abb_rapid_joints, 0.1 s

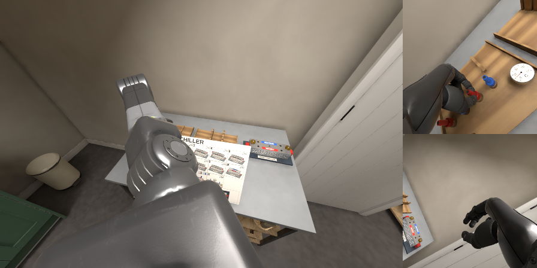R joints 100 44 -69 95 -52 46 132, 479 -29 583, 39 55 -74, -9 82 56, 14, tips 15 32 124, 24 61 126, 6 61 125, -10 40 66, -21 39 60. L joints 50 96 -136 61 70 26 62, 81 791 51, 0 0 -100, -76 -65 0, 0, tips 15 -37 124, 17 -58 126, 6 -44 72, -10 -40 63, -21 -39 57. Torso joints 366. Base. Head 67 44. Camera 23 78 702, 27 66 -70, 92 -39 0
T_ROB_R: MoveAbsJ [99.9,43.5,-69.2,94.7,-52.4,45.7,132.5], vmax, fine, tool0;
T_ROB_R: g_MoveTo 13.8;
T_ROB_R: Set_thumb [15.3,32.4,124.4];
T_ROB_R: Set_index [24.2,60.9,125.8];
T_ROB_R: Set_middle [6.2,61.5,125.0];
T_ROB_R: Set_ring [-9.9,40.5,65.9];
T_ROB_R: Set_little [-21.0,38.8,59.8];
T_ROB_L: MoveAbsJ [50.5,96.1,-135.7,61.2,70.5,26.4,61.8], vmax, fine, tool0;
T_ROB_L: g_MoveTo 0.0;
T_ROB_L: Set_thumb [15.2,-36.9,123.9];
T_ROB_L: Set_index [17.2,-58.1,125.6];
T_ROB_L: Set_middle [6.2,-43.9,71.7];
T_ROB_L: Set_ring [-9.8,-40.0,63.3];
T_ROB_L: Set_little [-20.8,-38.9,57.0];
Set_torso [366.2];
Set_base [0.0,0.0,0.0];
Set_head [67.1,44.4];

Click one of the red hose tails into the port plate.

T_ROB_R: MoveAbsJ [99.7,43.6,-69.2,94.8,-52.4,45.6,132.4], vmax, fine, tool0;
T_ROB_R: Set_thumb [15.3,32.5,124.4];
T_ROB_R: Set_ring [-10.0,40.7,66.1];
T_ROB_R: Set_little [-20.7,38.8,59.8];
T_ROB_L: MoveAbsJ [46.0,97.0,-130.9,62.2,70.0,26.2,61.9], vmax, fine, tool0;
T_ROB_L: Set_thumb [17.0,-53.3,117.7];
T_ROB_L: Set_index [19.2,-41.2,119.0];
T_ROB_L: Set_middle [6.2,-43.9,68.7];
T_ROB_L: Set_ring [-9.8,-40.0,60.3];
T_ROB_L: Set_little [-20.3,-39.9,54.9];
Set_torso [367.1];
